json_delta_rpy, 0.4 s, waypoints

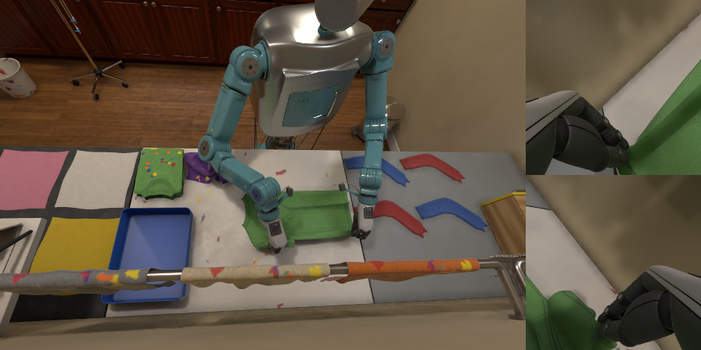R 577 -271 102, 10 0 -100, 100 1 10, 0, tips 15 40 125, 22 50 126, 5 49 126. L 615 42 48, 22 -6 -97, -94 25 -23, 0, tips 14 -38 126, 22 -51 126, 5 -51 126. Base. Camera 685 -422 905, -41 21 -89, 29 95 9

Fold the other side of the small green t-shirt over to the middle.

{"right": {"position": {"x": -35.5, "y": 8.7, "z": 9.3}, "rotation": {"roll": 0.2, "pitch": -1.7, "yaw": -3.8}, "thumb": {"thumb_x": 4.5, "thumb_y": 37.3, "thumb_z": -19.2}, "index": {"index_x": -4.0, "index_y": -24.8, "index_z": -12.4}, "middle": {"middle_x": 0.3, "middle_y": -11.9, "middle_z": -6.7}}, "left": {"position": {"x": -10.5, "y": 3.1, "z": 3.5}, "rotation": {"roll": -1.1, "pitch": -3.9, "yaw": 0.1}, "thumb": {"thumb_x": 5.6, "thumb_y": -39.6, "thumb_z": -20.7}, "index": {"index_x": -3.5, "index_y": 25.2, "index_z": -13.2}, "middle": {"middle_x": 0.0, "middle_y": 12.7, "middle_z": -7.4}}, "base": {"forward": -0.1, "left": 0.0, "turn_left": 0.0}}
